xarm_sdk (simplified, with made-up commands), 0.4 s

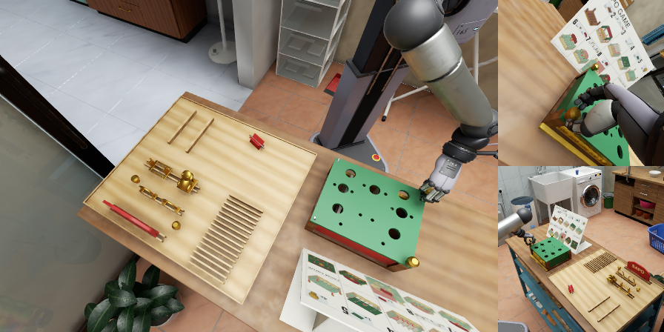R 479 -242 118, -1 0 -100, 68 -73 -1, 28, tips 13 18 104, 20 59 105, 5 60 106, -8 34 55. Base. Camera 605 -760 748, -47 11 -88, 27 96 -3
arm.set_servo_cartesian([478.7, -241.5, 118.3, -179.5, 0.2, 42.7])
arm.set_gripper_position(300)
arm.move_thumb(13.0, 18.3, 104.2)
arm.move_index(19.7, 59.2, 105.1)
arm.move_middle(4.8, 59.6, 105.6)
arm.move_ring(-8.2, 34.2, 55.5)
base.move(0.0, 0.0, 0.0)

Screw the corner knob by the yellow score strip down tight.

arm.set_servo_cartesian([477.3, -238.8, 117.5, -179.5, -0.4, 102.6])
arm.set_gripper_position(288)
arm.move_thumb(12.4, 19.4, 103.9)
arm.move_middle(4.8, 59.2, 105.5)
arm.move_ring(-8.2, 34.4, 55.0)
base.move(0.1, 0.0, 0.0)
